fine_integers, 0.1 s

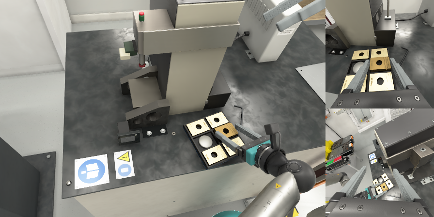R 397 110 370, 3 79 -62, 87 -32 -37, 80. L 323 133 42, 82 17 -54, 20 -98 0, 61. Camera 55 441 623, 54 -18 -82, -22 -97 7
39743,11015,37002,-19997,-11451,-5936,8000,32271,13342,4168,-26608,-2682,-14495,6134

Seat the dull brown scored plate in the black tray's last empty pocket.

39728,11025,37006,-19996,-11452,-5937,8000,32287,13343,3458,-26653,-2563,-14516,5139
